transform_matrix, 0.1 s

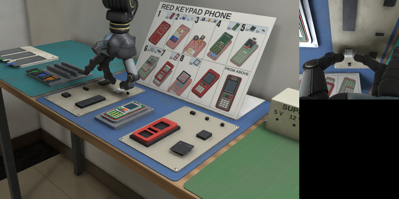R 800 -112 29, 3 6 -100, 32 94 7, 25, tips 0 -26 158, 30 125 157, 0 23 160, -30 125 157. Camera -11 -569 398, 84 36 -41, 40 -92 3
matrix: -0.947 0.321 0.028 0.800 0.323 0.945 0.060 -0.112 -0.007 0.066 -0.998 0.029; gripper: 0.025; thumb: 0.000 -0.026 0.158; index: 0.030 0.125 0.157; middle: 0.000 0.023 0.160; ring: -0.030 0.125 0.157

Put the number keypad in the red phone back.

matrix: -0.946 0.322 0.029 0.799 0.323 0.945 0.060 -0.112 -0.008 0.066 -0.998 0.027; thumb: 0.000 -0.025 0.158
